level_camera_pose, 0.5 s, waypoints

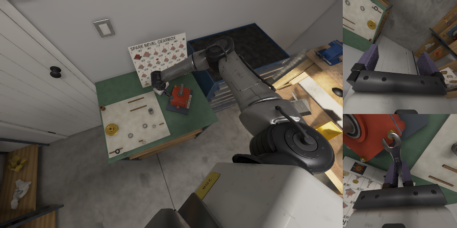R -51 683 441, 14 97 17, -63 22 -75, 13. L -510 194 -105, 0 100 0, -71 0 -71, 94. Base. Head -45 68. Camera 1627, 0 93 37, 100 0 0
R487671360514597517437522425013 L372549224500600500429500429094 B500500500 E500500

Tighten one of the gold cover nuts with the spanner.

R488673360514597517436522427008 L373549224
